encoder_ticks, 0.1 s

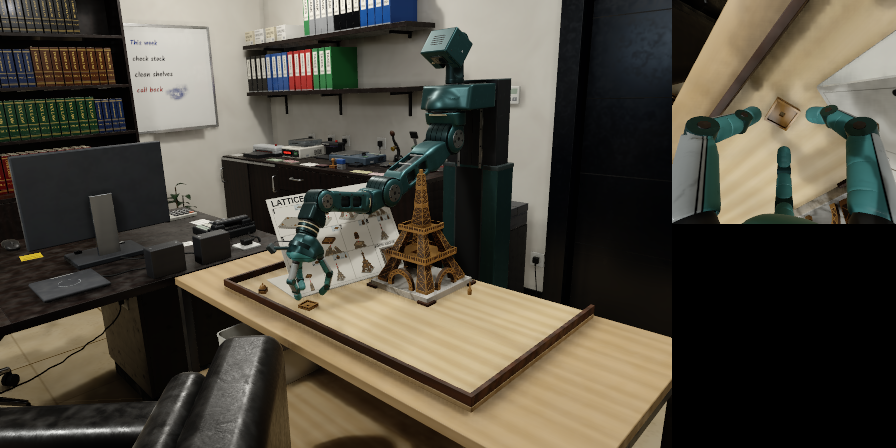R joints -2 62 39 8 -62 168, 730 33 61, 0 -1 -100, -97 -23 0, 60, tips 0 -39 152, 33 19 152, -33 19 152. Torso joints 528. Base. Camera 1519 1058 594, -64 -72 -26, -74 67 -4
2028,2755,2496,2137,1338,3954,60,0,-39,152,33,19,152,-33,19,152,528,0,0,2048

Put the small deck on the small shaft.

2028,2754,2489,2138,1346,3953,60,0,-39,152,33,19,152,-33,19,152,528,0,0,2048
